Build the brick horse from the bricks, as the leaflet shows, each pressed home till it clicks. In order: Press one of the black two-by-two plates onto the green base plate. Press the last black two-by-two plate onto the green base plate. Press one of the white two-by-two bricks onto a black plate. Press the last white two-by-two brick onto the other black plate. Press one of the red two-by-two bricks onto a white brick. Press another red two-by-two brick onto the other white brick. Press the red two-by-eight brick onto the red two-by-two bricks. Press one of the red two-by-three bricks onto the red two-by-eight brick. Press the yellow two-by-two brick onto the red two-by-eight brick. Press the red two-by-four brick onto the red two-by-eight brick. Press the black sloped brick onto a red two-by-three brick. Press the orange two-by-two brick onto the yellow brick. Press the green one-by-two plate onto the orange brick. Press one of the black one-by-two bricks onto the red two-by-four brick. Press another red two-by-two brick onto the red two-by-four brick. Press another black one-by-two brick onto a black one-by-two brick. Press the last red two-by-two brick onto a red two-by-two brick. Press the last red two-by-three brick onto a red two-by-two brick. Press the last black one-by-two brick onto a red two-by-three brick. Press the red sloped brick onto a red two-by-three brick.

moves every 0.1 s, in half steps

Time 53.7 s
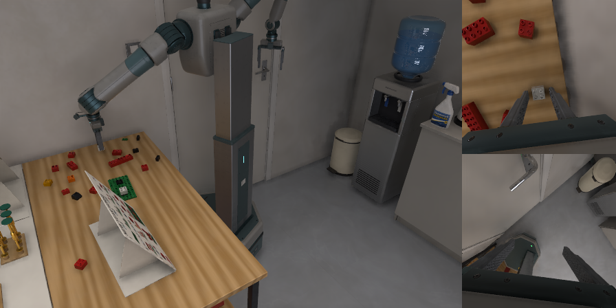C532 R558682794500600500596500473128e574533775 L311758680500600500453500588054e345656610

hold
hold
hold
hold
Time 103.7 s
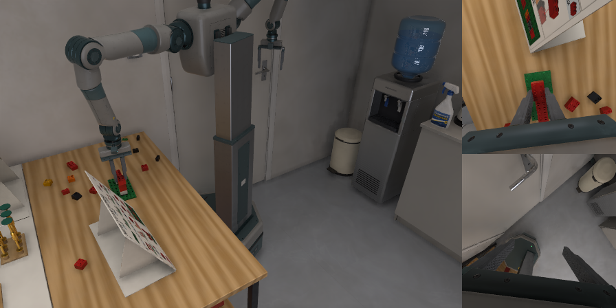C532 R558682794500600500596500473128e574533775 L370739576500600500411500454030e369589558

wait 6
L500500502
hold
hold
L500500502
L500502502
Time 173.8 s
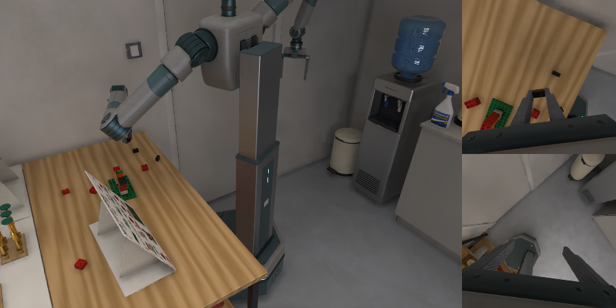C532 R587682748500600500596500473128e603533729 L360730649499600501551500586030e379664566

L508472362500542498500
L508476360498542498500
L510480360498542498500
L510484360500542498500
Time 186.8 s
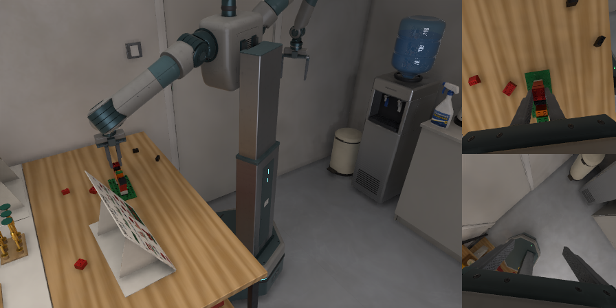C532 R587682747500600500596500473128e603533729 L360734598500600500589500546030e389634525

L500502498500498500500
L502506500
L502510500
L502514500
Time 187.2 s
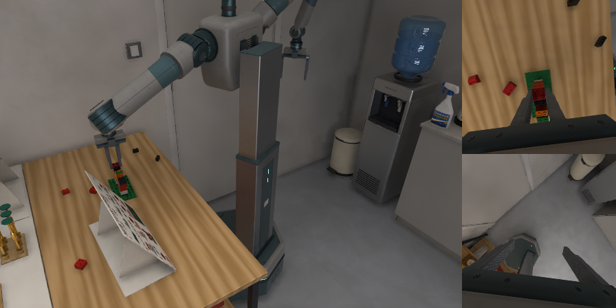C532 R587682747500600500596500473128e603533729 L359735598500600500588500547030e389634525

L502520500
L502522500
L502516500
L502508500
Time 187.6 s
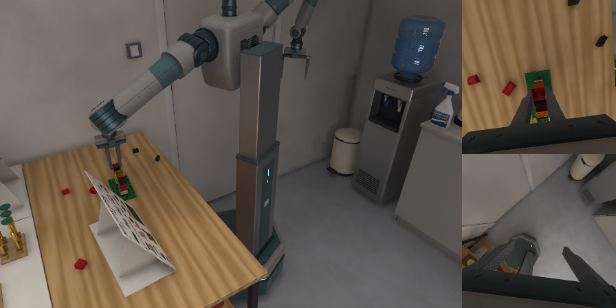C532 R588682748499600500596501473128e603533729 L359736598500600500588500547030e389635526

L502502500
L502500500
hold
hold
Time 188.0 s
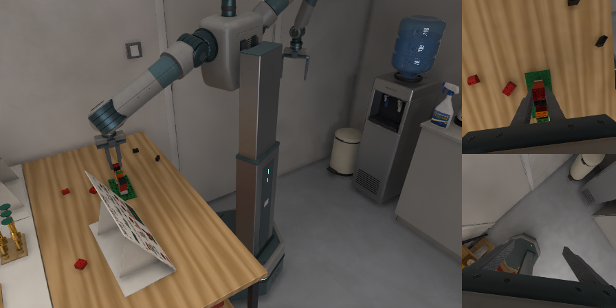C532 R587682747500600500596500473128e603533729 L359736598500600500588500547030e389635526

hold
L502500500500500500515
L502500500500500500513
hold
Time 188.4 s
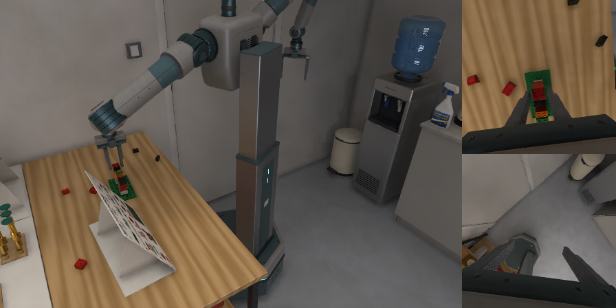C532 R587682747500600500596500473128e603533729 L360736597500600500588500547043e389635526

hold
L500486502
L500462504
L500448516
L502450534
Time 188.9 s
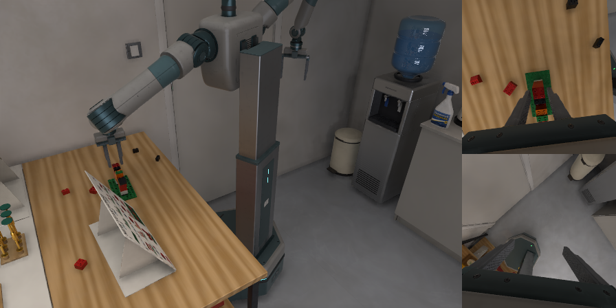C532 R587681747500600500596500473128e603533729 L359733598500600500588500547043e389633525

L504470564
L503494592
L504516616500500500511
L505528626
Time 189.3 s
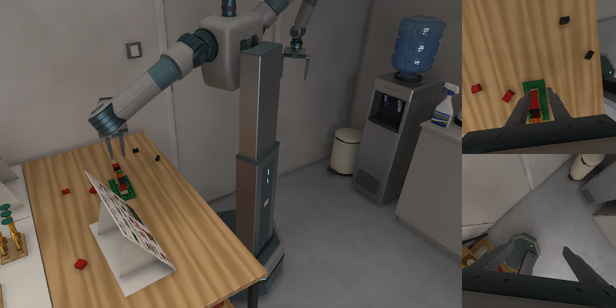C532 R587682747500600500596500473128e603533729 L360729612500600500588500547052e386642533

L505534628e473594608
L505536630
L505540628
L505542626
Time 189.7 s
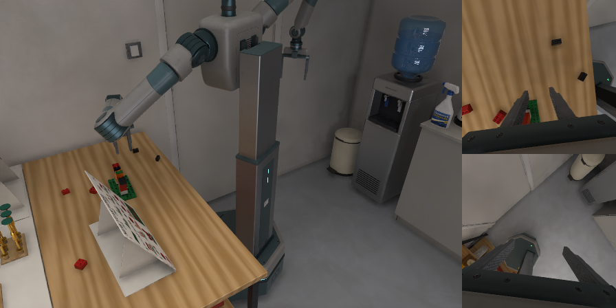C532 R587682748500600500596500473128e603533729 L361734631500600500588500547054e382658552

L505546624500498500500
L507550624
L506554620
L506554618
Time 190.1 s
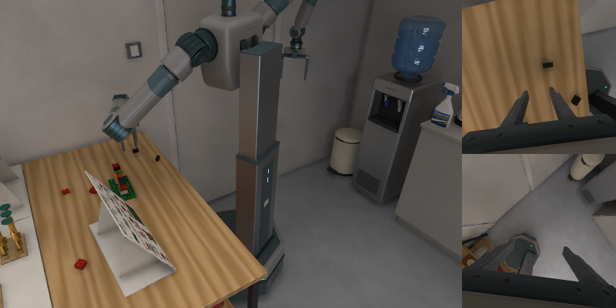C532 R587682748500600500596500473128e603533729 L362744655501600500588499548054e381669573

L504550604
L504540582
L504526554
L501514528
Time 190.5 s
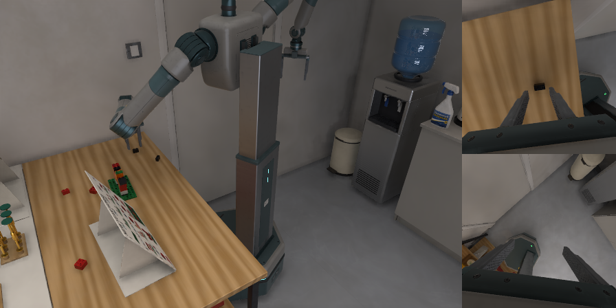C532 R587682748500600500596500473128e603533729 L363752670501600499588500548054e382674588

hold
hold
hold
hold
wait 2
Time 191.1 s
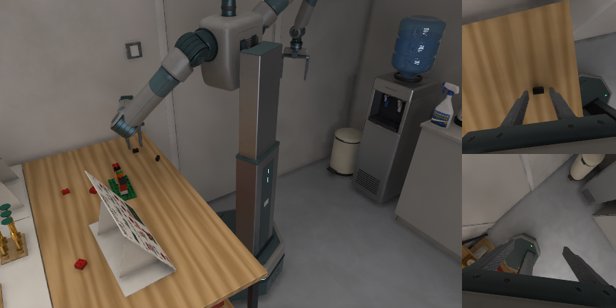C532 R587682748500600500596500473128e603533729 L363752671500600500588500548054e382675589

L500514496
L499530494
L499534494
L500526496
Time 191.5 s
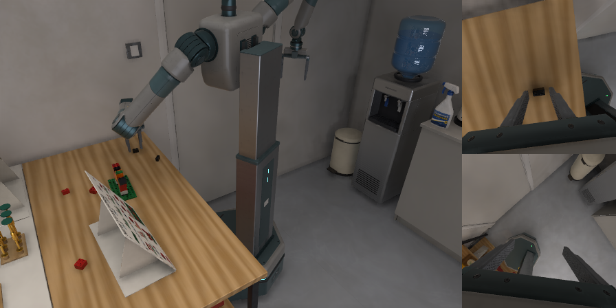C532 R587682748500600500596500473128e603533729 L363757671500600500588500548054e383676590

L500514498
hold
hold
hold
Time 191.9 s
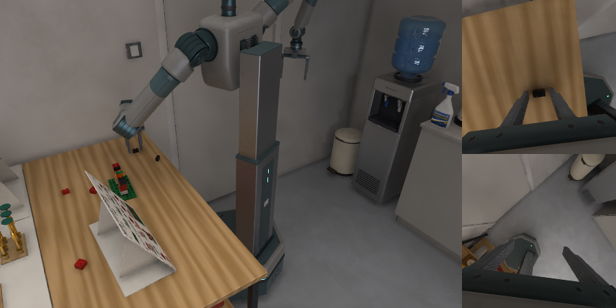C532 R587682748500600500596500473128e603533729 L362758671500600500588500548054e383676590

L502498498500500500460
L502498498500500500460
L500498498500500500463
hold
L500494498
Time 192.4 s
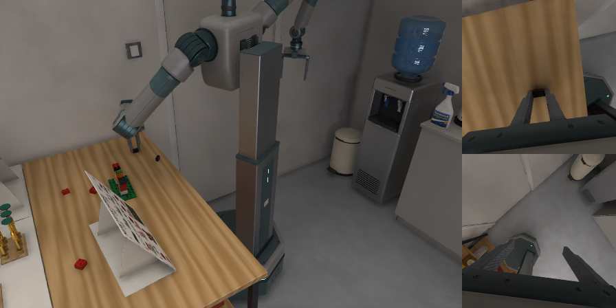C532 R587682748500600500596500473128e603533729 L362758671500600500588500548030e383676590

L501474494
L500448486
L501434462
L502432435
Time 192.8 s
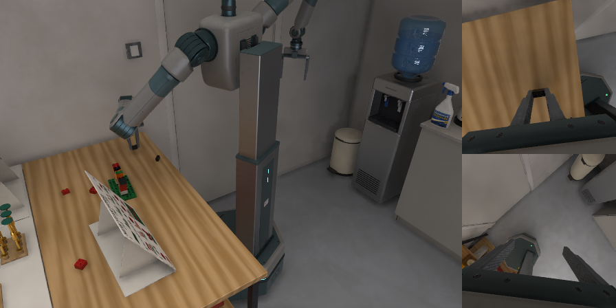C532 R587682748500600500596500473128e603533729 L362750668500600500588500548030e382674587

L503434407
L501436389
L501440377
L503442375500502500500
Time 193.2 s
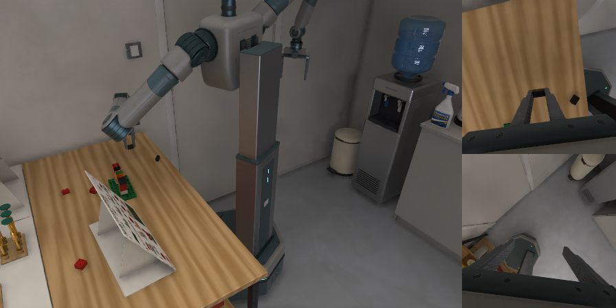C532 R587682748500600500596500473128e603533729 L362740650500600500588500548030e380667569

L503446373
L503450373
L503454369
L504458369
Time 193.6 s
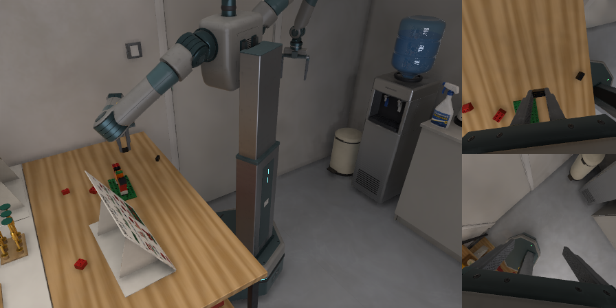C532 R587682748500600500596500473128e603533729 L362732628499600500588500547030e382655549

L504462367
L504466367
L502470367500502498500
L503476373
